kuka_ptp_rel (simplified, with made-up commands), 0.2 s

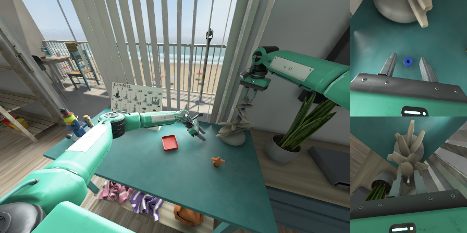R joints 108 17 -103 49 -73 95 -111, 796 -176 289, 0 -1 -100, 61 79 -1, 24. L joints 76 26 -92 71 -63 44 -55, 730 6 24, 8 -71 -70, -99 -13 1, 52. Torso joints 553. Base. Head 17 36. Camera 168 25 599, 75 24 -61, 29 -96 -1

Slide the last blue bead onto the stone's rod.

R: PTP_REL {A1 0.14, A2 0.06, A3 -0.76, A4 0.13, A5 0.57, A6 -0.47, A7 -0.10}
R: GRIP(0.0)
L: PTP_REL {A1 -0.43, A2 -0.25, A3 0.03, A4 -0.49, A5 0.00, A6 -0.12, A7 -0.44}
